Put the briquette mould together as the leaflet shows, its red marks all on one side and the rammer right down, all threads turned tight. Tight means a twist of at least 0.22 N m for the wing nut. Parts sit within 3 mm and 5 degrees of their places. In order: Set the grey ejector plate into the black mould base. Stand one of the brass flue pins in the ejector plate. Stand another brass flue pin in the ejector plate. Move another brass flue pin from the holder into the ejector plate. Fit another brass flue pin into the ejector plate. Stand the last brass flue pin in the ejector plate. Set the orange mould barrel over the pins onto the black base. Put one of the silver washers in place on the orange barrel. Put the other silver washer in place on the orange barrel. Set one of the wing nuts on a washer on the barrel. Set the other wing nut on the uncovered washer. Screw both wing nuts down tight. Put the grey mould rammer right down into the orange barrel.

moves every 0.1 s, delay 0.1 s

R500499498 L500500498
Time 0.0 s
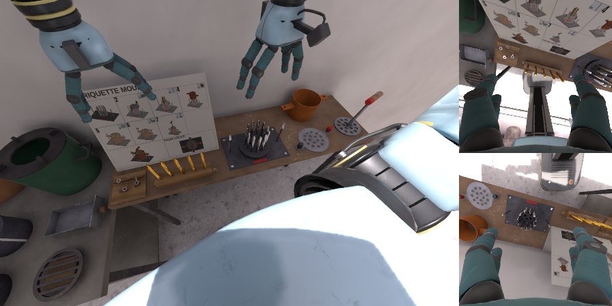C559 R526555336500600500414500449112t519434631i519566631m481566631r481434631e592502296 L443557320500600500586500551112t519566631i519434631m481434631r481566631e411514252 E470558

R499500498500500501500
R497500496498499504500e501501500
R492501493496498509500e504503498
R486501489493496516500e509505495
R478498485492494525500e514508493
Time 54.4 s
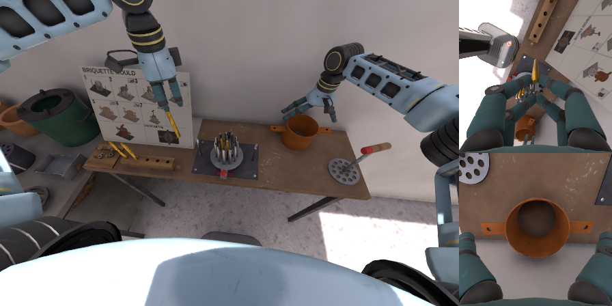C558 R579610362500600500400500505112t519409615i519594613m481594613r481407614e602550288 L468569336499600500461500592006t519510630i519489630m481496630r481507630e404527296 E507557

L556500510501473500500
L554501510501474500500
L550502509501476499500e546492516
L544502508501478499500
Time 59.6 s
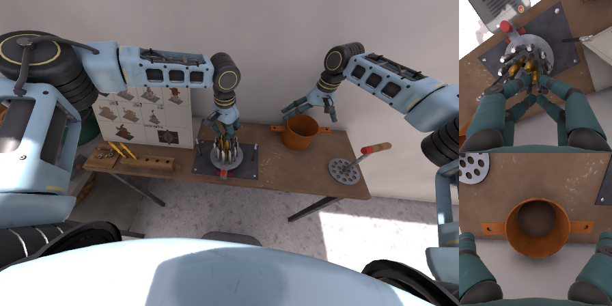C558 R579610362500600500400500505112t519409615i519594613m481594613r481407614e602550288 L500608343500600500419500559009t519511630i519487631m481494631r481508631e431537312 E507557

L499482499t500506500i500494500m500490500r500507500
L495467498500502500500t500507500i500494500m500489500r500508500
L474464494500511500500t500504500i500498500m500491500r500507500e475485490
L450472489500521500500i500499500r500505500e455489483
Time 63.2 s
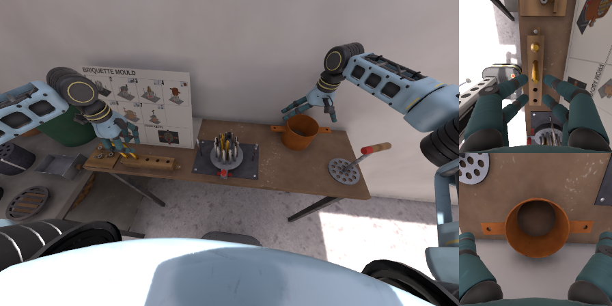C558 R580610362500600500400500505112t519409615i519594613m481594613r481407614e603550289 L417608329500600500511500599022t519519630i519481631m481481631r481519631e379551262 E507557

Lt500497501m500503501r500497501
Lt500498501i500502501m500502501r500498501
Lt500497501i500503501m500503501r500497501
Lt500495500i500504500m500504500r500496500
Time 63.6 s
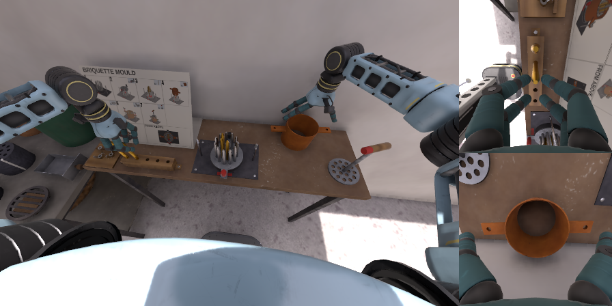C558 R580610362500600500400500505112t519409615i519594613m481594613r481407614e603550289 L416608329500600500511500599014t519516631i519486631m481486631r481514631e379551262 E507557

Lt500495500i500504500m500505500r500495500
Lt500495500i500505500m500505500r500495500
Lt500500499i500499500m500505500r500495500
Lt500501500m500505500r500495500
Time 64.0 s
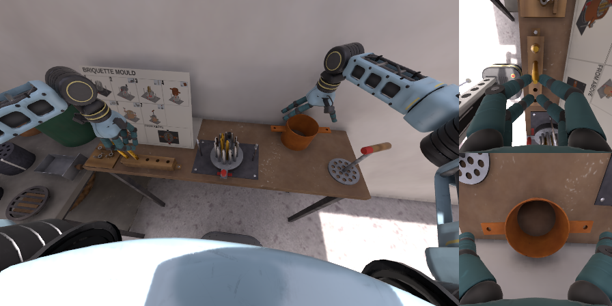C558 R580610362500600500400500505112t519409615i519594613m481594613r481407614e603550289 L416608329500600500511500599008t519512632i519488632m481491631r481508631e379551262 E507557

Lt500496499i500505498m500503499r500497499
Lt500490497i500513495m500509495r500491495
Lt500487495i500519492m500515492r500485492
Lt500487494i500520491m500516491r500484491
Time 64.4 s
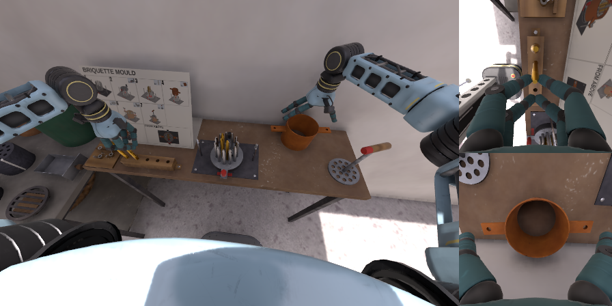C558 R580610362500600500400500505112t519409615i519594613m481594613r481407614e603550289 L416608329500600500511500599006t519510631i519489631m481494630r481505630e379551262 E507557

L500499498
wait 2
L500482499
L501466499
L506450500
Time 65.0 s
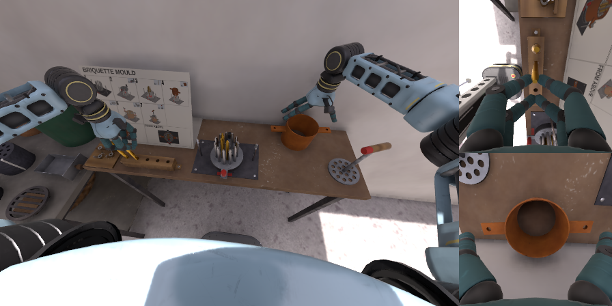C558 R580610362500600500400500505112t519409615i519594613m481594613r481407614e603550289 L416607329500600500511500599005t519510631i519489631m481494630r481505630e379551262 E507557

L512443500
L523444500500499500500
L534448501500498500500
L546456502499496500500e513475532
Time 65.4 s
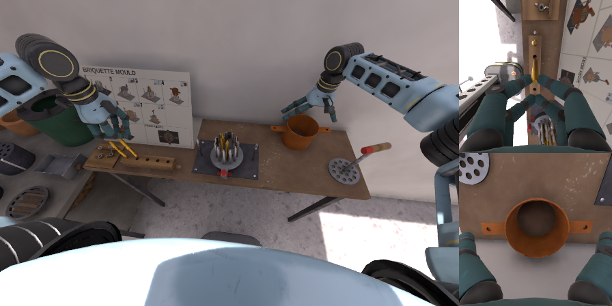C558 R580610362500600500400500505112t519409615i519594613m481594613r481407614e603550289 L419591329500600501511499599005t519510631i519489631m481494630r481505630e379548264 E507557

L554463503499496500500e518471537
L561467503500495500500e523467539
L564469503500495500500
L567472503500495500500
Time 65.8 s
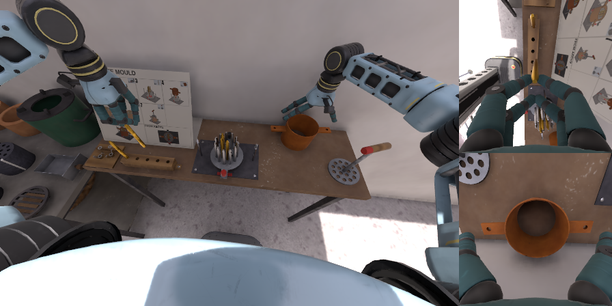C558 R580610362500600500400500505112t519409615i519594613m481594613r481407614e603550289 L434579330500600500507500600005t519510631i519489631m481494630r481505630e384540275 E507557

L569475503500494500500
L571480504500494499500
L572485504500493499500e547473538
L572491504500493499500e550476535
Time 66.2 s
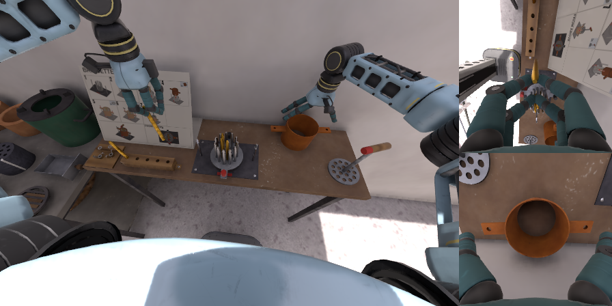C558 R580610362500600500400500505112t519409615i519594613m481594613r481407614e602550289 L455570332499600500501500600005t519510631i519489631m481494630r481505630e395530288 E507557

L573495504500492499500e553479533
L573498504500492499500e556483530
L573500504501492499500e559487528
L571501504501492499500e560491524
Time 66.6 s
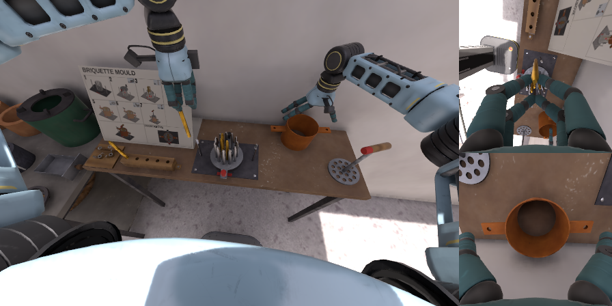C558 R579610362500600500400500505112t519409615i519594613m481594613r481407614e602550288 L478568334499600499492501600005t519510631i519489631m481494630r481505630e411523298 E507557

L568502503501492499500e560493519
L560502503501493499500e555495514
L550502503501494499500
L536505502
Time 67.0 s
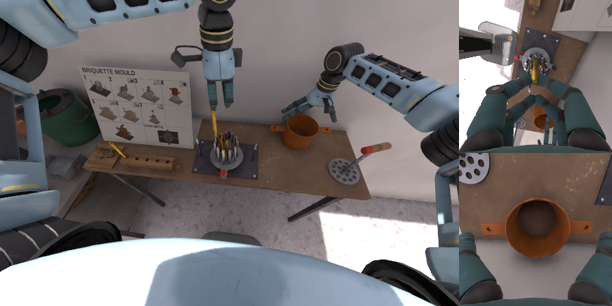C558 R579610362500600500400500505112t519409615i519594613m481594613r481407614e602550288 L501568335499600500483500599005t518510631i519489631m481494630r481505630e433519306 E507557

L523509501
L512519500500499499500
L505529500500499499500
L501539500e499515507
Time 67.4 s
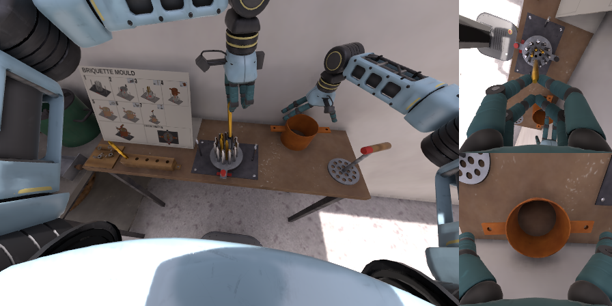C558 R579610362500600500400500505112t519409615i519594613m481594613r481407614e602550288 L509571336499600500481500598005t518510631i519489631m481494630r481505630e438520307 E507557

L499546499e498517507
L499548499e499517507
L499547498e500519507
L499540499e501516506
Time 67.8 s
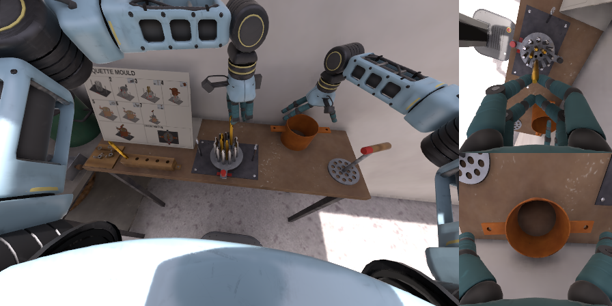C558 R579610362500600500400500505112t519409615i519594613m481594613r481407614e602550288 L510587336500600500480500598005t518510631i519489631m481494630r481505630e438526310 E507557

L499531498
L499520499
hold
L499504499
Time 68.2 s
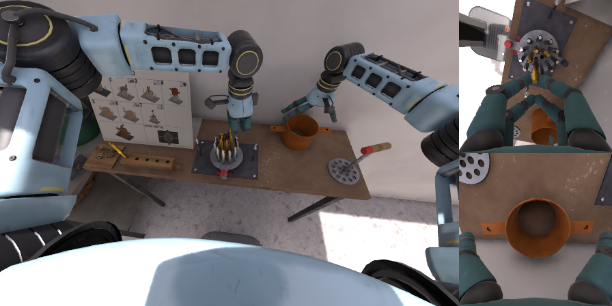C558 R579610362500600500400500505112t519409615i519594613m481594613r481407614e602550288 L510597336500600500480500598005t518510631i519489631m481494630r481505630e438530311 E507557

L499501499
hold
hold
hold
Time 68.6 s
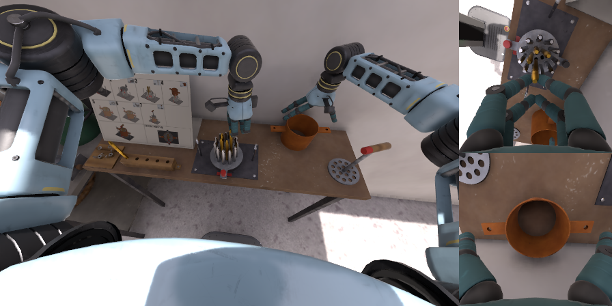C558 R579610362500600500400500505112t519409615i519594613m481594613r481407614e602550288 L510597336500600500480500598005t518510631i519489631m481494630r481505630e438530311 E507557

hold
hold
hold
hold
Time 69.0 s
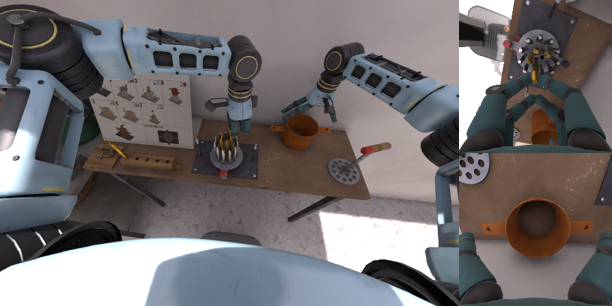C558 R579610362500600500400500505112t519409615i519594613m481594613r481407614e602550288 L510597336500600500480500598005t518510631i519489631m481494630r481505630e438530311 E507557

L498499499
hold
hold
hold
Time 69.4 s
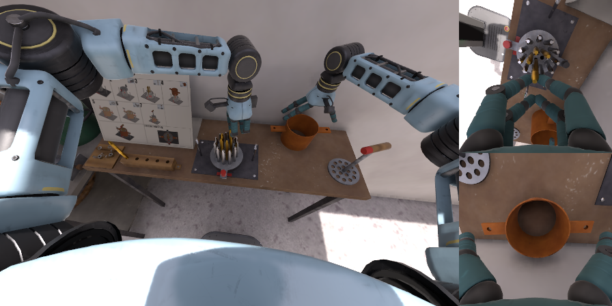C558 R579610362500600500400500505112t519409615i519594613m481594613r481407614e602550288 L509597336500600500480500598005t519510631i519489631m481494630r481505630e438530311 E507557

hold
L499503499
L499506499499500500500
L499510500
L499510500
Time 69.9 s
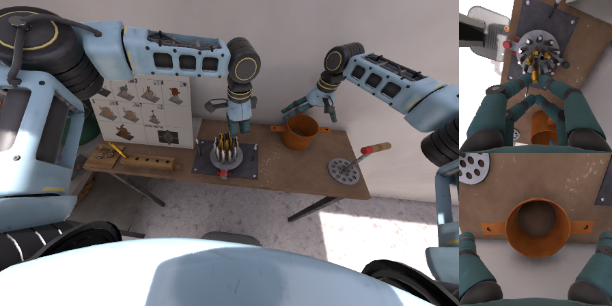C558 R579610362500600500400500505112t519409615i519594613m481594613r481407614e602550288 L509599336500600499480501598005t518510631i519489631m481494630r481505630e438530311 E507557

L499510500
L499508500
L499507499
L499506499
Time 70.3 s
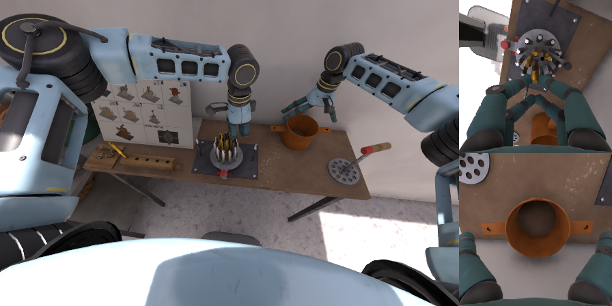C558 R579610362500600500400500505112t519409615i519594613m481594613r481407614e602550288 L509602337500600499480501598005t518510631i519489631m481494630r481505630e438532312 E507557

hold
hold
hold
hold
L499506499
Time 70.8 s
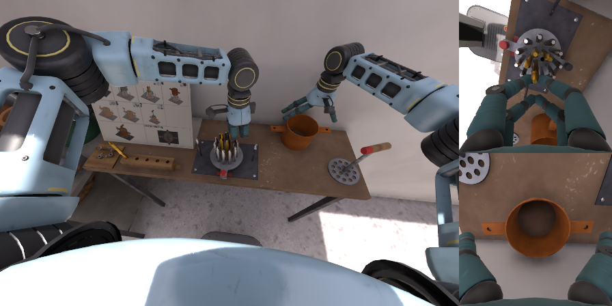C558 R579610362500600500400500505112t519409615i519594613m481594613r481407614e602550288 L509603337500600499480501598005t518510631i519489631m481494630r481505630e438533312 E507557

L499512499
L499514499
L499512499t500492496i500515493m500511494r500489494
L499507499500500499500t500497499i500505498m500504498r500496498
